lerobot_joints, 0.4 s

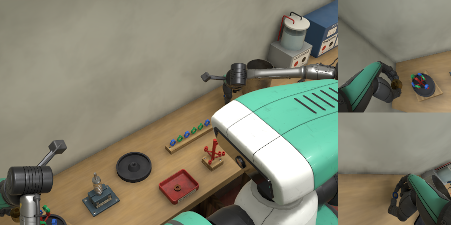R joints 118 66 -121 105 -125 70 -91, 555 -370 35, 0 -1 -100, 76 -65 1, 9, tips 17 30 106, 18 63 108, 7 44 68, -10 41 60, -22 40 54. L joints -6 79 52 125 70 -103 47, 400 429 252, 1 0 -100, -88 -48 -1, 23, tips 15 -26 124, 24 -63 125, 6 -65 125, -10 -43 56, -22 -42 51. Torso joints 220. Base. Camera -185 446 1020, 57 -43 -70, -60 -80 -1
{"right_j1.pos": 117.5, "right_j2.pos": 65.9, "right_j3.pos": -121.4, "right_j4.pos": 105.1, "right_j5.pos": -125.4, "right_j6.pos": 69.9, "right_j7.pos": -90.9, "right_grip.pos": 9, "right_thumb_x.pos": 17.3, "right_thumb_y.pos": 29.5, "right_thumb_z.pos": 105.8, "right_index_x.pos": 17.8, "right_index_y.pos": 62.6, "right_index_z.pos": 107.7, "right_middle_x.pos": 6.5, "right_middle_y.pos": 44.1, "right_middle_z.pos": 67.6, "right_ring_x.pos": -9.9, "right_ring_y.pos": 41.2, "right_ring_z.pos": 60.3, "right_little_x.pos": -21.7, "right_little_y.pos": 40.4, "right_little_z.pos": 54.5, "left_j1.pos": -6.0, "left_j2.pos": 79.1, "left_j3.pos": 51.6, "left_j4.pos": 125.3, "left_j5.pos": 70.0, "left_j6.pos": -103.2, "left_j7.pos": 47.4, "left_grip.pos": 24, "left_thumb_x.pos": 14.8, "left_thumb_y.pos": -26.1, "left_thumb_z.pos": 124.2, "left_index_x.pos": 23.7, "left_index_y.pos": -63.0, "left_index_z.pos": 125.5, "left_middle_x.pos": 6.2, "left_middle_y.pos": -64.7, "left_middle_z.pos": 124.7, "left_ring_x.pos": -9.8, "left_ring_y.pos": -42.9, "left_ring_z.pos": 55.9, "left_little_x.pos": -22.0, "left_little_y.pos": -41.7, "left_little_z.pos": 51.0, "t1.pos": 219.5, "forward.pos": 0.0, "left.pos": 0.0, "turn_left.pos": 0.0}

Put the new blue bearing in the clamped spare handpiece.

{"right_j1.pos": 122.0, "right_j2.pos": 67.9, "right_j3.pos": -118.1, "right_j4.pos": 109.1, "right_j5.pos": -121.5, "right_j6.pos": 73.5, "right_j7.pos": -97.6, "right_grip.pos": 7, "right_thumb_x.pos": 17.2, "right_thumb_y.pos": 30.2, "right_thumb_z.pos": 105.1, "right_index_x.pos": 18.0, "right_index_y.pos": 60.2, "right_index_z.pos": 106.5, "right_middle_x.pos": 6.5, "right_middle_y.pos": 44.1, "right_middle_z.pos": 66.9, "right_ring_x.pos": -10.0, "right_ring_y.pos": 41.5, "right_ring_z.pos": 60.4, "right_little_x.pos": -21.4, "right_little_y.pos": 40.6, "right_little_z.pos": 54.3, "left_j1.pos": -6.0, "left_j2.pos": 79.1, "left_j3.pos": 51.6, "left_j4.pos": 125.3, "left_j5.pos": 70.0, "left_j6.pos": -103.2, "left_j7.pos": 47.4, "left_grip.pos": 8, "left_thumb_x.pos": 15.6, "left_thumb_y.pos": -43.0, "left_thumb_z.pos": 119.4, "left_index_x.pos": 22.7, "left_index_y.pos": -57.7, "left_index_z.pos": 124.1, "left_middle_x.pos": 5.9, "left_middle_y.pos": -53.9, "left_middle_z.pos": 120.0, "left_ring_x.pos": -9.9, "left_ring_y.pos": -42.3, "left_ring_z.pos": 56.1, "left_little_x.pos": -21.7, "left_little_y.pos": -41.7, "left_little_z.pos": 50.9, "t1.pos": 219.6, "forward.pos": 0.1, "left.pos": -0.1, "turn_left.pos": 0.0}
